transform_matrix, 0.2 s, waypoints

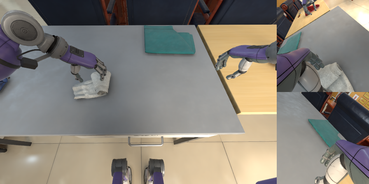R 468 -342 852, 0 -1 -100, 91 41 -1, 37, tips 15 21 124, 21 72 125, 4 73 125, -12 72 121. L 448 190 835, -3 12 -99, -26 96 12, 64, tips 15 -9 124, 21 -86 126, 4 -89 125, -12 -89 122. Base. Head 0 60. Camera 180 0 1191, 50 0 -87, 0 -100 0
right matrix: -0.410 0.912 -0.002 0.468 0.912 0.410 -0.009 -0.342 -0.008 -0.006 -1.000 0.852; gripper: 0.037; thumb: 0.015 0.021 0.124; index: 0.021 0.072 0.125; middle: 0.004 0.073 0.125; ring: -0.012 0.072 0.121
left matrix: -0.966 -0.257 -0.028 0.448 -0.259 0.959 0.120 0.190 -0.004 0.123 -0.992 0.835; gripper: 0.064; thumb: 0.015 -0.009 0.124; index: 0.021 -0.086 0.126; middle: 0.004 -0.089 0.125; ring: -0.012 -0.089 0.122
base: 0.000 0.000 0.000
head: -0.001 1.049

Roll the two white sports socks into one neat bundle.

right matrix: -0.410 0.912 -0.002 0.467 0.912 0.410 -0.009 -0.342 -0.007 -0.006 -1.000 0.852; thumb: 0.015 0.020 0.124; index: 0.021 0.073 0.125
left matrix: -0.972 -0.233 -0.038 0.449 -0.236 0.956 0.172 0.181 -0.004 0.177 -0.984 0.836; gripper: 0.041; thumb: 0.015 -0.022 0.124; index: 0.021 -0.074 0.125; middle: 0.004 -0.077 0.125; ring: -0.012 -0.077 0.122
head: -0.001 1.047
